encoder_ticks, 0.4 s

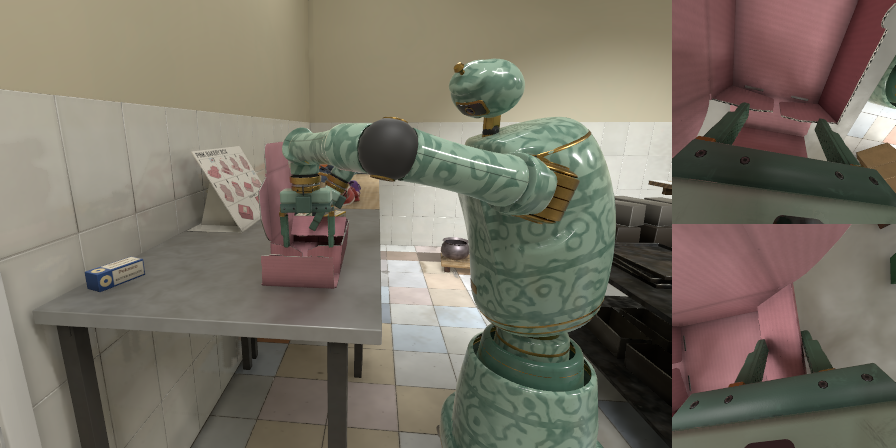R joints 119 35 -98 111 -135 87 53, 602 -104 862, 47 10 -88, 6 -99 -8, 47. L joints 126 29 -102 90 -106 105 -64, 577 134 883, -3 -1 -100, -100 -1 3, 93. Torso joints 148. Base. Camera 429 941 1131, 10 -96 -25, -99 -10 0
3399,2441,931,3307,515,3033,2650,47,3479,2379,882,3070,841,3240,1320,93,148,0,0,2048

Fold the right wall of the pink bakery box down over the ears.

3408,2407,892,3295,475,3072,2668,46,3470,2375,878,3068,836,3233,1323,93,148,0,0,2048
